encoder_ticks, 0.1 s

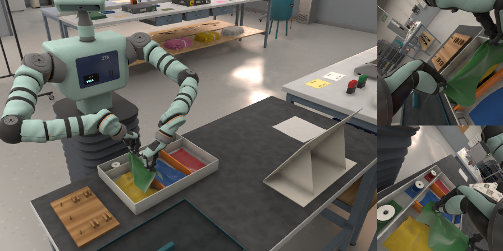R joints 60 49 -71 116 93 -57 0, 359 -35 133, 0 0 -100, 2 100 0, 0, tips 12 41 104, 19 38 104, 4 45 107. L joints 71 26 -68 71 115 -64 -26, 498 -38 133, 0 -1 -100, 2 100 -1, 0, tips 13 -34 104, 17 -44 104, 3 -40 105. Torso joints 315. Base. Camera 1309 -544 856, -66 56 -50, 65 76 0
2732,2603,1245,3363,3105,1396,2051,0,12,41,104,19,38,104,4,45,107,2857,2345,1270,2852,3354,1320,1752,0,13,-34,104,17,-44,104,3,-40,105,315,0,0,2048

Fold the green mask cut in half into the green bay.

2725,2610,1245,3363,3105,1400,2039,0,15,60,96,16,29,99,4,33,101,2858,2337,1266,2845,3345,1324,1753,0,14,-50,97,17,-36,100,3,-35,101,315,0,0,2048
